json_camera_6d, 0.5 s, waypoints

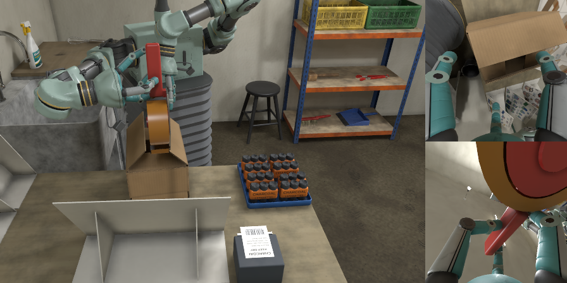R -133 -149 896, 93 -23 29, -36 -46 81, 73, tips 0 5 134, 36 32 146, -67 47 146. L -179 -138 1241, -16 95 25, 53 30 -80, 142, tips 0 82 146, 71 -41 147, -71 -41 147. Base. Camera 1695, 0 -85 -53
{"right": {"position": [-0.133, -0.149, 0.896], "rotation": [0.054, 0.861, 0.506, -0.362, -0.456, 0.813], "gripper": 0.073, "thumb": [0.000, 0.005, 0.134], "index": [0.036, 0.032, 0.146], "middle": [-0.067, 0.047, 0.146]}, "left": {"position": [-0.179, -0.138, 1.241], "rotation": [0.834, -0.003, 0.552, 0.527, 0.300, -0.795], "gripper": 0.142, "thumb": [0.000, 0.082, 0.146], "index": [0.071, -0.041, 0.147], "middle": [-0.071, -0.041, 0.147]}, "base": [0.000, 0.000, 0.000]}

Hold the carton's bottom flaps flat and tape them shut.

{"right": {"position": [-0.136, -0.072, 0.940], "rotation": [0.050, 0.851, 0.524, -0.367, -0.472, 0.802], "gripper": 0.059, "thumb": [0.000, 0.020, 0.117], "index": [0.026, 0.010, 0.143], "middle": [-0.061, 0.035, 0.150]}, "left": {"position": [-0.181, -0.074, 1.282], "rotation": [0.834, -0.002, 0.552, 0.527, 0.299, -0.796], "gripper": 0.142, "thumb": [0.000, 0.083, 0.146], "index": [0.071, -0.041, 0.147], "middle": [-0.071, -0.041, 0.147]}, "base": [0.000, 0.000, 0.001]}
